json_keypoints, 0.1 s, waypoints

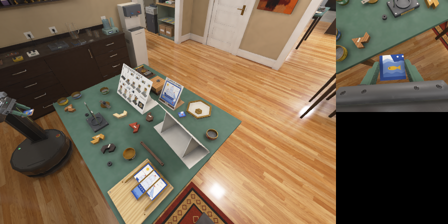R 376 424 1025, 5 57 -82, 100 -9 0, 57. Base. Camera 1406 1020 1728, -61 29 -73, 44 90 -1
{"arm": {"points": [369.9, 355.5, 1123.3, 337.9, 427.5, 1024.9, 414.5, 420.9, 1025.2]}, "base": [0.0, 0.0, 0.000]}

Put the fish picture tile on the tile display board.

{"arm": {"points": [370.1, 355.1, 1123.5, 342.0, 426.8, 1025.3, 410.6, 420.8, 1025.4]}, "base": [16.7, 2.9, 0.007]}
